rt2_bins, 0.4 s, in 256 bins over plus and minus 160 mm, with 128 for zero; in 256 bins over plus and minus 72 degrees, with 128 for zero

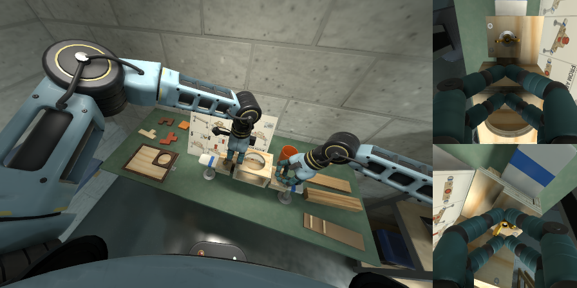R 396 -216 192, 7 31 -95, -94 -31 -16, 0, tips 19 -7 130, 19 7 130, -19 7 130, -19 -9 130. L 432 -35 244, 0 0 -100, 98 -22 0, 0, tips 19 7 129, 19 -7 127, -19 -7 127, -19 7 127. Base. Camera 127 7 697, 62 7 -78, 11 -99 0

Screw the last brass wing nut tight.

0 128 128 128 122 155 40 255 128 128 128 128 128 128 128 128 128 128 129 127 128 128 128 128 128 128 255 128 122 124 128 136 122 128 135 122 128 121 122 128 128 128
